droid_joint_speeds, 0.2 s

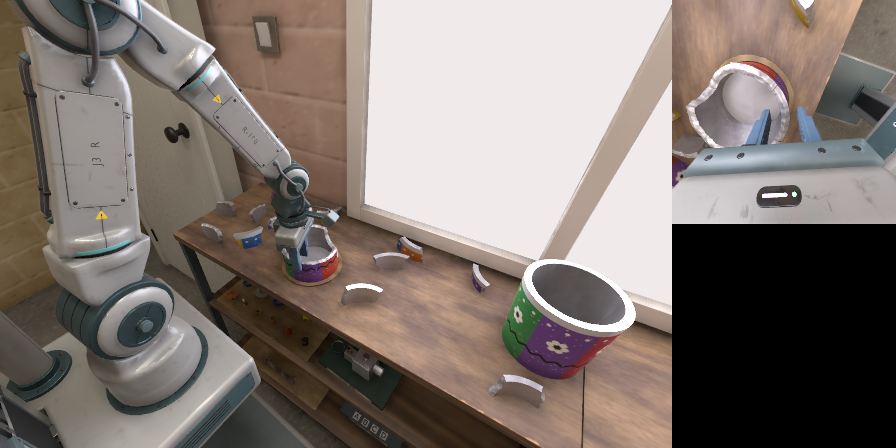R joints -8 12 -16 137 10 28 52, 396 -35 82, 5 2 -100, -92 -38 -5, 38. Torso joints 462. Camera 35 -432 579, 63 50 -60, 61 -80 -2

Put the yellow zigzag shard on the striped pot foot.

[-0.28, -0.26, -0.02, -0.09, -0.21, 0.38, 0.52, 0.66, 0.000]
